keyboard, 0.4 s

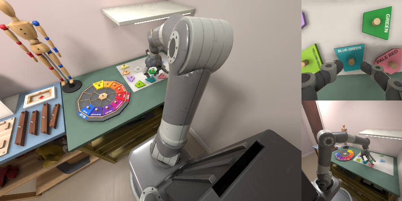R 9 493 632, -7 99 16, 90 0 44, 34, tips 0 -30 176, 30 124 157, 0 27 178, -30 122 159. Base. Camera 556, 0 79 61, 100 0 0

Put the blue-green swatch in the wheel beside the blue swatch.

> a1 f10 w1 x10 thumb 0 5 0 middle 0 -4 0 ring 0 -1 1
